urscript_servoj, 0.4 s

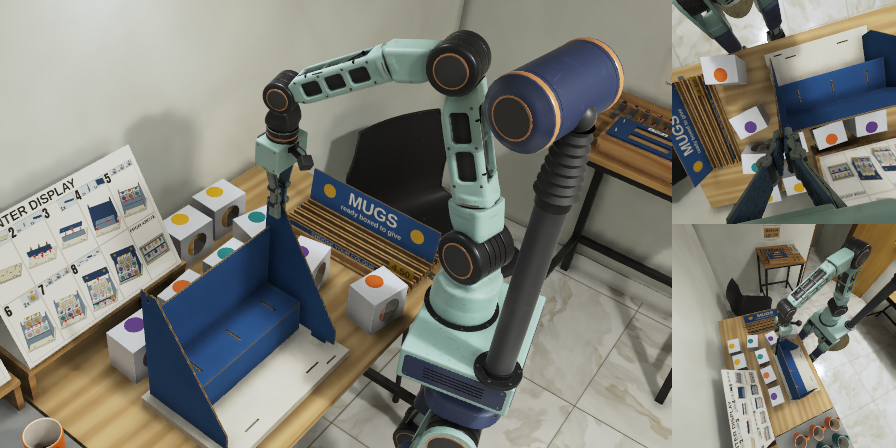R joints 25 14 23 109 -6 58 14, 457 -33 297, 1 1 -100, 23 97 1, 3. Torso joints 443. Base. Camera -108 1189 1388, 26 -72 -64, -91 -40 9
servoj([0.4370, 0.2372, 0.4051, 1.9102, -0.0981, 1.0098, 0.2430])
rq_move(250)
set_torso([0.443])
set_base([0.000, 0.000, 0.0000])

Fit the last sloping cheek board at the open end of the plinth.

servoj([0.4322, 0.2516, 0.4016, 1.9236, -0.1052, 0.9837, 0.2494])
rq_move(255)
